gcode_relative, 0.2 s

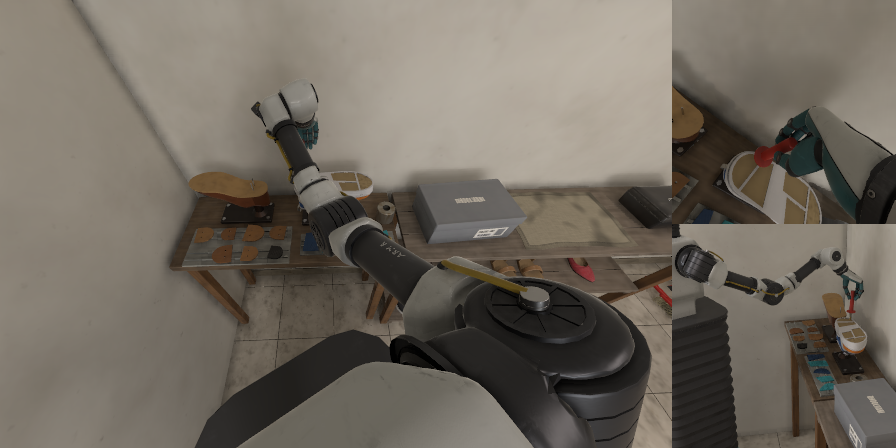R 686 -275 302, -1 0 -100, 92 -39 -1, 9, tips 15 35 124, 23 60 125, 3 58 125, -12 54 122, -27 56 109. Base. Head -30 52. Camera 60 -41 754, 54 -31 -79, -50 -87 0

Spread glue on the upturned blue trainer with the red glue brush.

G91 G1 X1.1 Y8.7 Z-2.1 A0.0 B-0.2 C0.0 S0.0
